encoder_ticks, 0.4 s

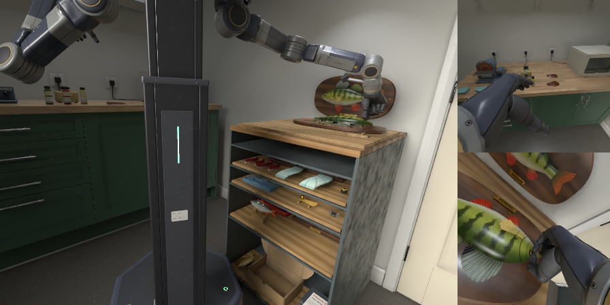R joints 84 78 97 44 -49 -64 -78, -2 -811 918, 0 0 -100, 44 -90 0, 0, tips 18 36 105, 19 54 106, 7 43 71, -10 40 64, -21 39 58. L joints 81 54 -33 135 61 -98 62, 399 318 1209, 51 -39 -77, -77 -61 -21, 96, tips 15 12 123, 21 -106 124, 4 -106 125, -13 -107 122, -28 -104 102. Torso joints 638. Base. Camera -754 39 1010, 92 -29 -26, -29 -96 4
3003,2930,3153,2543,1493,1319,1157,0,18,36,105,19,54,106,7,43,71,-10,40,64,-21,39,58,2973,2659,1667,3584,2746,931,2752,96,15,12,123,21,-106,124,4,-106,125,-13,-107,122,-28,-104,102,638,0,0,2048

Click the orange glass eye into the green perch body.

3003,2928,3152,2540,1494,1323,1158,9,18,30,107,17,65,107,6,43,75,-10,41,65,-21,39,59,2974,2658,1667,3584,2745,931,2751,96,15,12,123,21,-106,124,4,-106,125,-13,-107,122,-28,-104,102,639,0,0,2048
